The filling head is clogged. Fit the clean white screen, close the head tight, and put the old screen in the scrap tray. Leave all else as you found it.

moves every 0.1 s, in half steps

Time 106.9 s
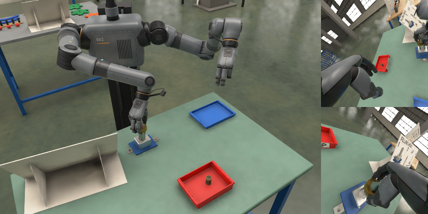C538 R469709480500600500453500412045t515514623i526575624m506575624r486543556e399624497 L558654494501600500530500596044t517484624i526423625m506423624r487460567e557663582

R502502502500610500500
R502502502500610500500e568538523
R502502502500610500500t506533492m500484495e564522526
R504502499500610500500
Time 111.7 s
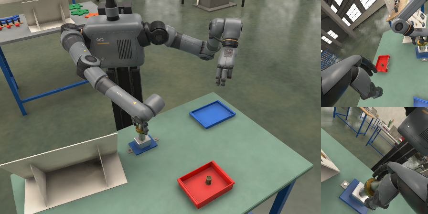C538 R469709481501600501436499577065t517506623i527587625m506587625r487540566e415640504 L559654494501600500530500596044t517484624i526423625m506423624r487460567e558663582

R502500500496392501500
R500500498498394500500
R498500498498394502500
R498498498498394502500
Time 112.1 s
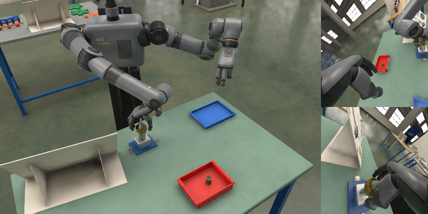C538 R469709481500600501401500517065t517506623i527587625m506587625r487540566e418631505 L559654494500600500530500596044t517484624i526423625m506423624r487460567e557663582

R500498500498396500500
R500498500500396500500e472448487
R500498500500394502500
R500498500500394500500e458452487
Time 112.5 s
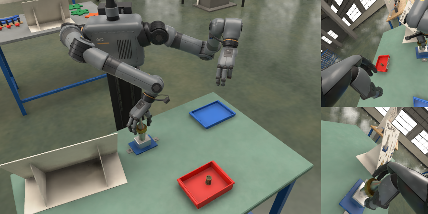C538 R469709480500600500426500432065t517506623i527587625m506587625r487540566e412619502 L559654494500600500530500596044t517484624i526423625m506423624r487460567e558663582

R498500500500396500500
R498500500500396500500
R500500500500396500500
R500500502500398500500
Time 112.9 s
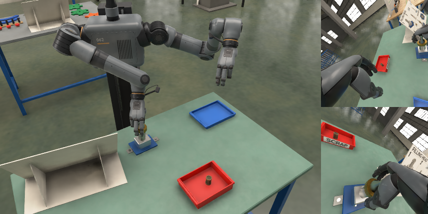C538 R469709480500600500497500400065t517506623i527587625m506587625r487540566e400608500 L559654494500600500530500596044t517484624i526423625m506423624r487460567e558664582

R498500502500412500500
R498498502500430500500
R500500500500460500500
hold
